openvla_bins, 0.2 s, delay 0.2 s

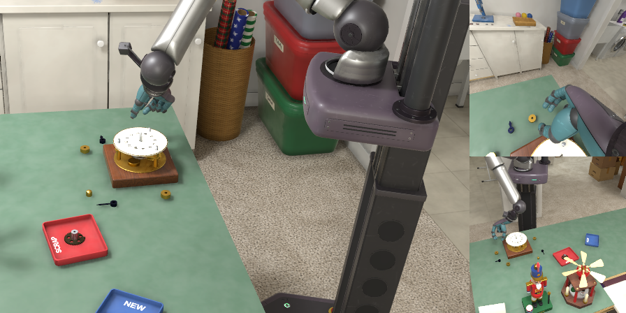R -242 -116 1760, -52 64 56, 43 -37 82, 30, tips 15 24 124, 24 70 125, 7 69 125, -10 40 66, -21 39 59. Base. Camera 977, 11 -84 -54

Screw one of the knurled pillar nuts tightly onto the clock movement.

123 141 141 122 133 115 80 128 128 128 128 128 128 128 128 128 128 128 128 128 128 128 128 128 128
